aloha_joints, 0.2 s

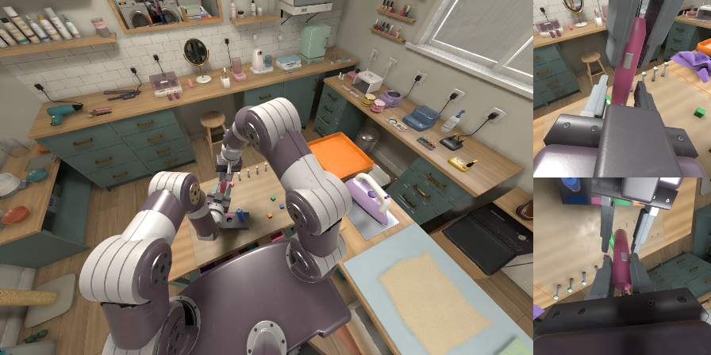R joints -10 18 32 89 28 32 -3, 486 -57 255, 15 28 -95, 16 94 31, 27. L joints -28 37 52 98 0 -85 -15, 481 -39 203, 86 -47 -20, -51 -82 -26, 44. Torso joints 862. Base. Camera 9 -31 868, 53 -25 -81, -42 -91 0
[-0.495, 0.639, 0.909, 1.704, -0.005, -1.481, -0.270, 0.47, -0.174, 0.320, 0.556, 1.557, 0.497, 0.558, -0.049, 0.29, 0.862, 0.000, 0.000, 0.000]

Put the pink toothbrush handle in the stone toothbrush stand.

[-0.495, 0.640, 0.909, 1.704, -0.004, -1.481, -0.270, 0.47, -0.166, 0.321, 0.547, 1.546, 0.486, 0.579, -0.069, 0.00, 0.862, 0.000, 0.000, 0.000]
